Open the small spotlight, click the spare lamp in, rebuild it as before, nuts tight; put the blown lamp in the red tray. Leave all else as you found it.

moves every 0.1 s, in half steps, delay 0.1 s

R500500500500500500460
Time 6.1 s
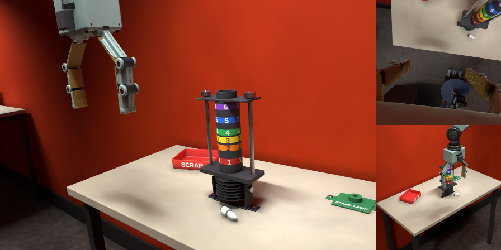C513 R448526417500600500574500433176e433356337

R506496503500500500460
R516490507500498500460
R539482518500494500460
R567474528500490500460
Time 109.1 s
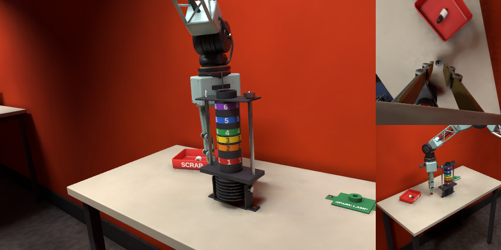C513 R513579466500600499595500530036e475426378

R501518499
hold
hold
R500500500
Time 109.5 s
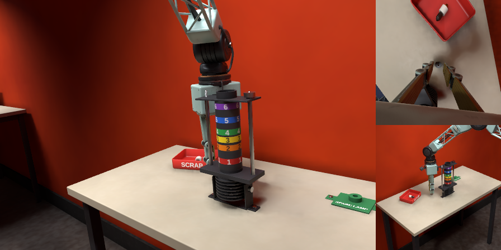C513 R514581465500600500595500530036e475427378

R500504500
R500514500
R499526501
R499530501
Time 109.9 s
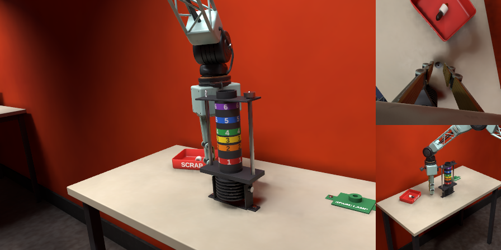C513 R514584466500600500595500530036e475429378

R500524500
R500512500
R500506500
hold
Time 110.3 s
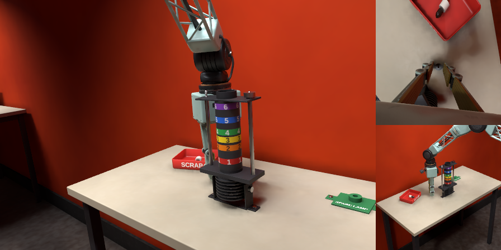C513 R513587466500600500595500530036e476431379

R500500500500500500464
hold
hold
hold
hold
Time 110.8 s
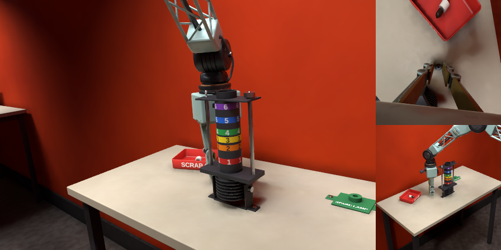C513 R513587466500600500595500530024e476431379

hold
hold
hold
R500486500
R500466500
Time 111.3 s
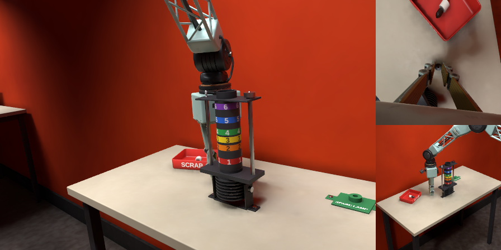C513 R513586466500600500595500530023e475431379

R500434500500492500500
R501408501500484500500
R500384500497478500500
R501372499497472500500
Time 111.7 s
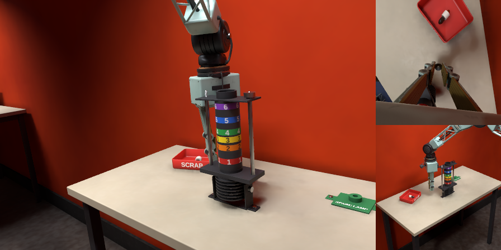C513 R513569466501600501592499539023e474419375

R500366500497468500500
R500366500499466501500
R500366500497466503500
R500368497496468501500
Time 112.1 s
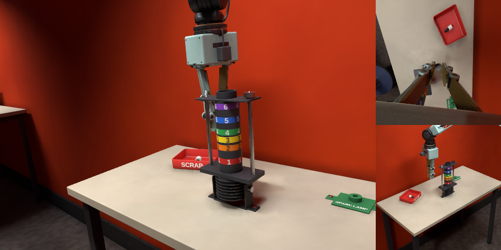C513 R513542466500600501580499560023e471404368

R497372489497472500500
R491384472497476500500
R482404444499484501500
R476428424499492501500
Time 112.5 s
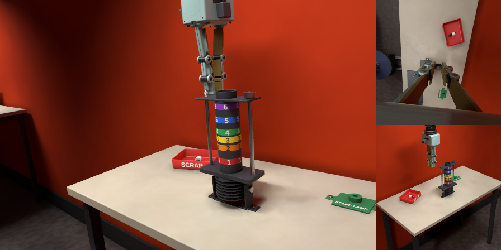C513 R512518460501600501569499572023e467389359

R473456416
R476476421
R483496442
R489502465
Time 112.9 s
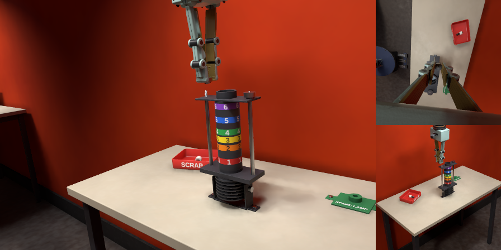C513 R507511444501600502568498573023e463373347

R496514487
R497520497
R499516501
R500506500
